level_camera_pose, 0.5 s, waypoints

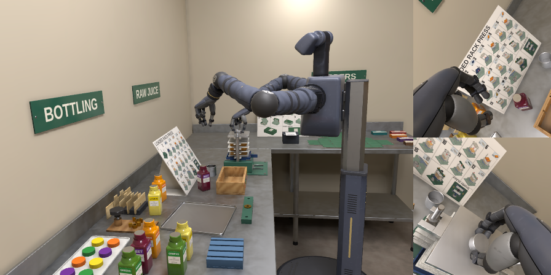R 171 365 1850, -1 100 1, -98 -2 20, 26, tips 15 26 124, 24 67 125, 5 67 125, -10 43 56, -22 42 51. L -9 248 1467, 0 100 -1, 75 0 -66, 20, tips 14 -29 124, 24 -64 125, 6 -64 125, -10 -41 66, -22 -40 59. Base. Camera 1414, -1 21 98, 100 5 0
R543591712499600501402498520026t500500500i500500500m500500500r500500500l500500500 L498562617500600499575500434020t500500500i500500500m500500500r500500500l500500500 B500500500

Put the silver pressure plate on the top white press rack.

R543597712499600501402498520011t502523492i499489497m501489496 L498562617500600499575500434019m499500500l500500499
